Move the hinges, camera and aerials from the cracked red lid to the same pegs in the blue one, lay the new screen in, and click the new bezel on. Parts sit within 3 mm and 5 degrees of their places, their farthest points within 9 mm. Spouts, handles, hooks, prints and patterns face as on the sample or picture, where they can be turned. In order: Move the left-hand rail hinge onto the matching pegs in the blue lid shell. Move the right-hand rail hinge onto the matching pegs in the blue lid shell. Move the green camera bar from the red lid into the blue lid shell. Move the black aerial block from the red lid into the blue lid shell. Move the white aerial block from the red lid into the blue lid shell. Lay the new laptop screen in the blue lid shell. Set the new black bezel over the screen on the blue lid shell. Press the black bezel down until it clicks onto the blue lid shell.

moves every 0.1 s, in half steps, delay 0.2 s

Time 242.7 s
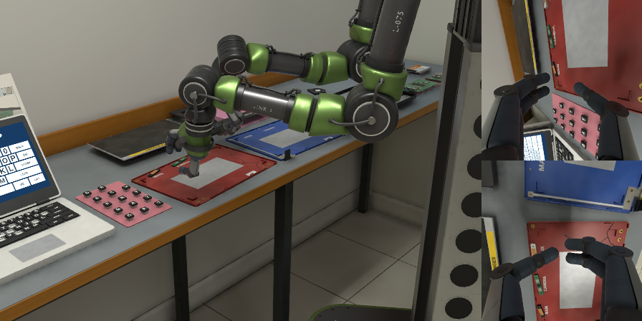C523 R485637613513598512584495446008t500487629i512513631m488512631e574591621 L464634563463566565535575443036t500527645i512474646m488474646e562591520

R410520462487494513500 L505502557501532502500
R421524469489494514500 L505506550503528503500
R436528475491496512500 L505510540503524503500
R453526481491496510500 L504514528501518502500
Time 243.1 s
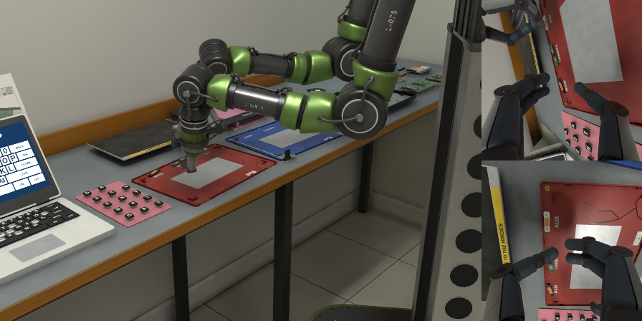C523 R470640607506600505586497449008t500487629i512513631m488512631e564588618 L465634573475565571523576439036t500527645i512474646m488474646e558590522

R468524486 L504514519500514502500
R481516491497498505500 L504510511
R491512496
L501502502
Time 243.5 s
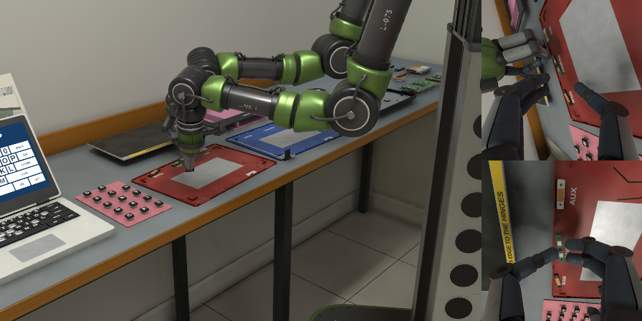C523 R462645603501600501587499450008t500487629i512513631m488512631e560586617 L465637578482565574516576437036t500527645i512474646m488474646e556590523

hold
L502500500
hold
hold
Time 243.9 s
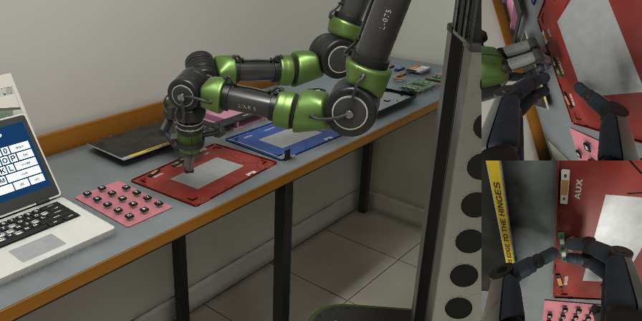C523 R461646603500600500587500451008t500487629i512513631m488512631e560586617 L465637578482565574515576437036t500527645i512474646m488474646e556590523

hold
R504498501
hold
R504496501
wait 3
R504514499 L502510500
R506528499500498500500 L502522500502502500500
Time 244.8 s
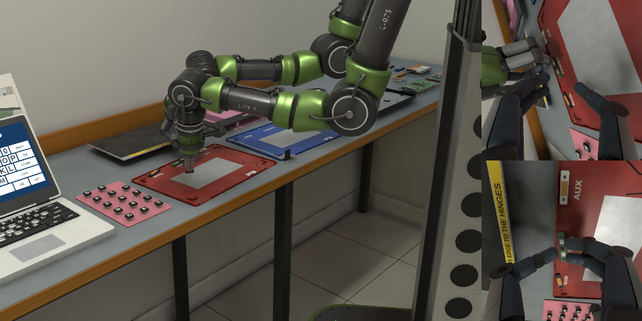C523 R461646603500600500587500451008t500487629i512513631m488512631e560586617 L465637578482565574515576437036t500527645i512474646m488474646e556590523

R506534499 L500532500
R504530501 L500532498500502500500
R502520500 L500524498
R502512500 L502514500
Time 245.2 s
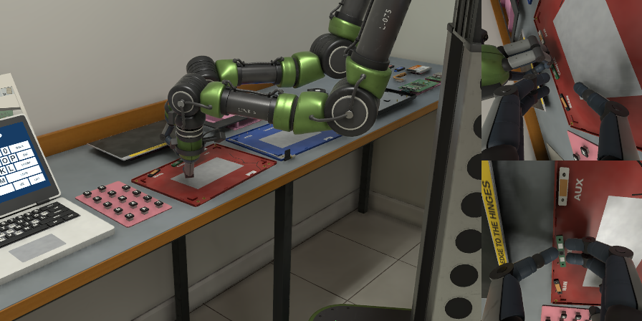C523 R462650603500600501587500451008t500487629i512513631m488512631e560587617 L465642578483564575514577437036t500527645i512474646m488474646e555590523

L502506500
hold
hold
hold
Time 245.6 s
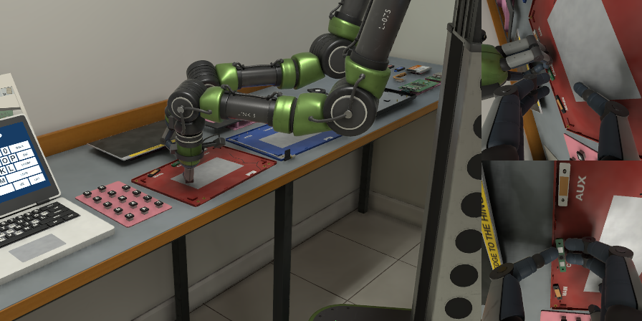C523 R462652603500600500587500451008t500487629i512513631m488512631e560586617 L465644578483565575514576437036t500527645i512474646m488474646e555590523

Rt500505500i500495500m500495500 L500502500
L500506500
Rt500505500i500494500m500495500 L500510500
Ri500494500 L502514499
Rt500507495i500494496m500494496 L502516499
Rt500515488i500489492m500489492 L502518500
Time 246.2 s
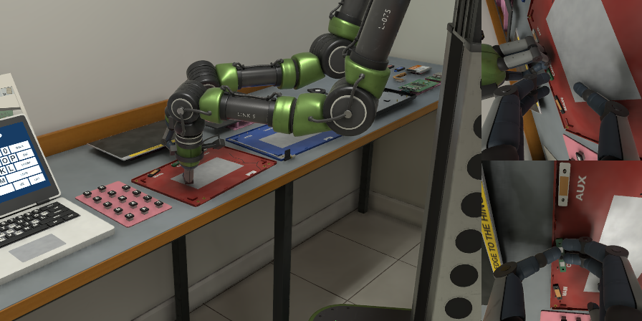C523 R462652603500600500587500451001t500490630i512508632m488509632e560586617 L465645578483564575514576437035t500526645i512474646m488474646e555590523

Rt500520482i500485488m500485489 L502516500
R500498500 Lt500507502
R500496500t500522482i500485490m500485491 Lt500510503
R500492500t500522481i500487492m500487493 Lt500512504
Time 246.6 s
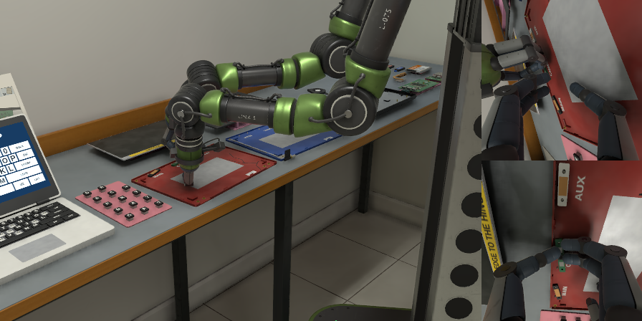C523 R462652603500600500587500451001t500490630i512507630m488507630e560586617 L465646577483565574514576437029t500520643i512474646m488474646e555589523

R502486500t500521481i500491499m500496501 Lt500514504
R502478500t500514489i500492498m500492498 Lt500516504
R502468500 Lt500517504
R500462500i500492497m500492497 Lt500518504
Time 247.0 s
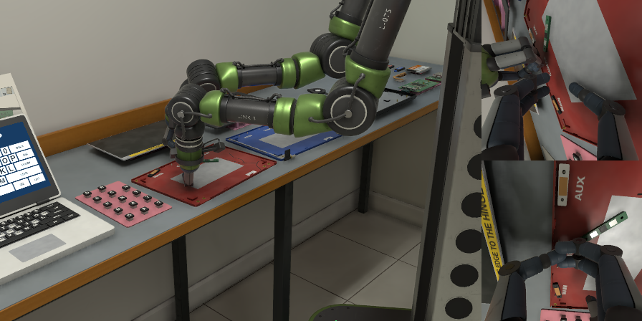C523 R462650603500600500587500451000t500497626i512500625m488500625e560586617 L465646577483565574514576437029t500520644i512474646m488474646e555589523

R500468502t500515487i500491496m500492496 Lt500519504
R500478502t500514489i500492497m500493497 Lt500521504
Rt500513490i500493498m500493498 Lt500522503
Rt500510493i500496499m500496500 Lt500522503
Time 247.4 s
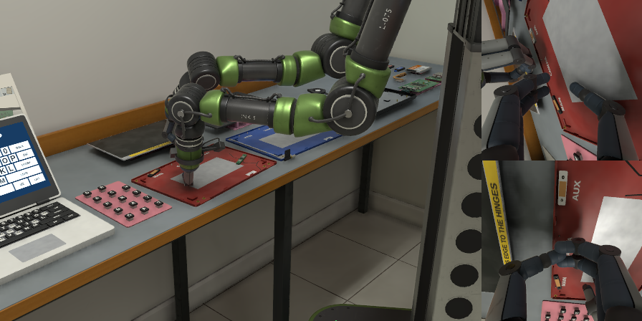C523 R462645603500600500587500451000t500497627i512499625m488499625e560587617 L465646577483565574514576437030t500521644i512474646m488474646e554589523

R500498500t500504497i500500502m500500502 Lt500523503
Rt500501499i500503503m500503503 Lt500524503
Rt500499499i500504503m500505503 Lt500525503
Rt500498500i500504503m500505503 Lt500525503
Lt500526503
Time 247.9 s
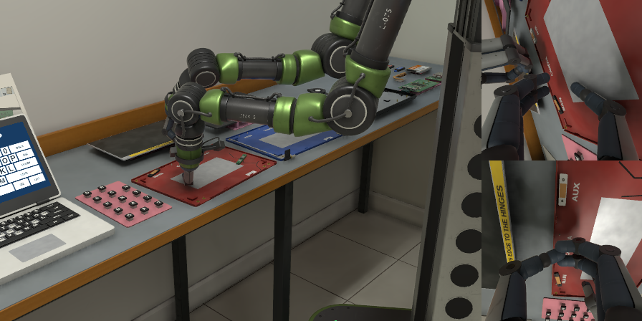C523 R462644603500600500587500451000t500496629i512501628m488500627e560586617 L465645578483565574514576437031t500523645i512474646m488474646e554589523

Rt500500499 Lt500527502
R498500500 Lt500528502
Rt500501499
Rt500501499 Lt500528502
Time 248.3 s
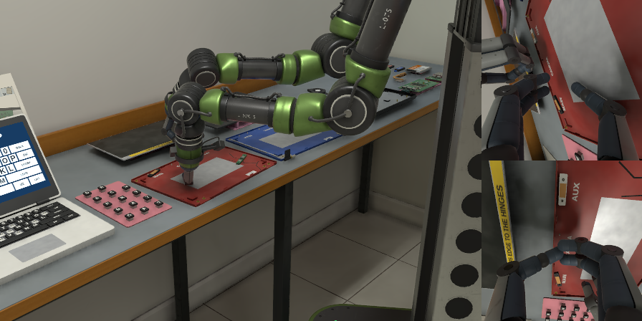C523 R462644603500600500587500451000t500494629i512504630m488504630e560586617 L465645578483565574514576437033t500524645i512474646m488474646e554589523

Ri500499500m500499500 Lt500528502
Rt500502499 Lt500529502
hold
Rt500502500 Lt500530502
R504490499t500501500i500501500m500500501 L504516499
R513472499500498500500t500497500i500504500m500504500 L504514499t500531502
R539466499500494500500t500493500i500507500m500507500 L504510499
R574476499500490500500t500492501i500508501m500508501 L504506499
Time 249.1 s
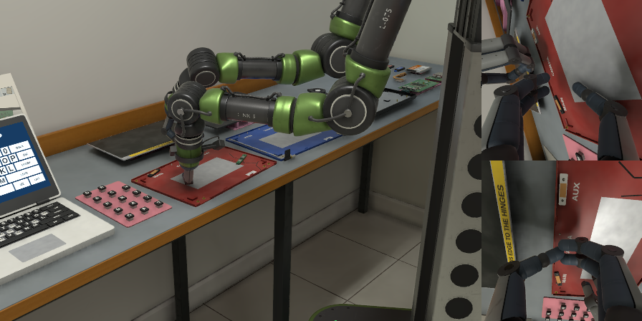C523 R462643603500600500587500452000t500494629i512505630m488505630e560587617 L465645578483564575514576437035t500526645i512474646m488474646e554589523

R607492499498486500500m500506501 L504504499
R626504499498484500500 L505504497t500528500
R632510498500484500500t500499500i500501500m500501500 L505504495
R634512499500484500500 L505502495
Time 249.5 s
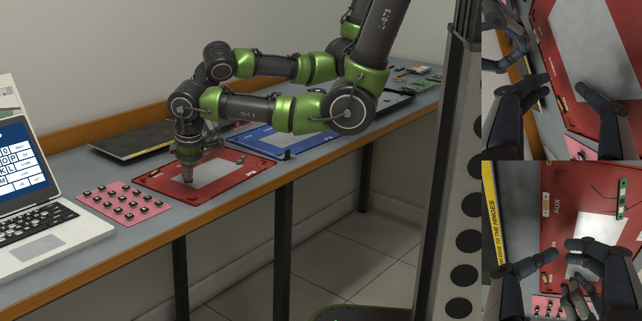C523 R476640603500600500590500457009t500487630i512512631m488512631e575591621 L465644579483564575514577437040t500531647i512474646m488474646e554589523

R620516498500486500500 Lt500522500
R597522498500488498500 L505506495t500519500
R564524499500490498500 Lt500516500
R535520500 Lt500514500
